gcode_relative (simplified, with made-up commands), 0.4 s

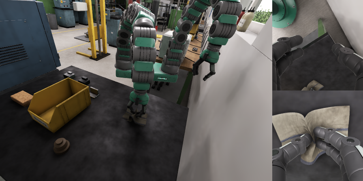R 663 -90 28, 0 1 -100, 28 96 1, 2, tips 0 -16 145, 12 1 146, -12 3 146. L 488 257 201, 0 0 -100, 88 47 0, 46, tips 0 32 146, 12 -31 147, -12 -31 147. Camera 1111 -136 512, -80 5 -59, -2 99 10

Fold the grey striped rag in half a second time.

T1 G91 G1 X-7.5 Y-23.8 Z30.5 A0.0 B0.0 C0.0 S0.0
T2 G91 G1 X0.0 Y0.0 Z0.0 A0.0 B0.0 C0.0 S46.3
